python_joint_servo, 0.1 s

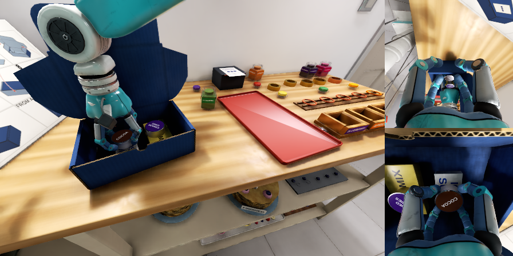R joints 87 10 -97 67 95 -66 25, 456 26 41, 0 1 -100, 67 74 1, 45, tips 0 -30 123, 30 0 123, 0 29 123, -28 0 123. L joints 59 57 -53 107 87 -86 -74, 444 215 162, 0 -22 -98, 67 72 -16, 36, tips 0 25 123, 24 0 123, 0 -25 123, -24 0 123. Torso joints 532. Base. Head -23 39. Camera 155 -33 277, 72 -30 -63, -39 -92 0
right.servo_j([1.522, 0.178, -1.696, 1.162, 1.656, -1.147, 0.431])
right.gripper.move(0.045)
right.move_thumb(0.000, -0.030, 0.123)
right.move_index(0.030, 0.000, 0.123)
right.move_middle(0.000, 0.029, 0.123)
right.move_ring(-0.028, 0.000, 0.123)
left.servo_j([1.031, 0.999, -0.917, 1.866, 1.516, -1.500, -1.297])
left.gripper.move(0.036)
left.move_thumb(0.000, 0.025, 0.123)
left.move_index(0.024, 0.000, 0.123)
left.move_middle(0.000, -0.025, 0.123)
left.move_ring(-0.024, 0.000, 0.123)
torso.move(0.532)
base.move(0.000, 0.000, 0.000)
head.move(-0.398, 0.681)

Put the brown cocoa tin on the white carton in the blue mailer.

right.servo_j([1.517, 0.177, -1.698, 1.161, 1.652, -1.144, 0.431])
right.gripper.move(0.030)
right.move_thumb(0.000, -0.022, 0.120)
right.move_index(0.018, -0.001, 0.119)
right.move_middle(0.001, 0.018, 0.120)
right.move_ring(-0.017, -0.001, 0.119)
left.move_index(0.025, 0.000, 0.124)
left.move_ring(-0.025, 0.000, 0.123)
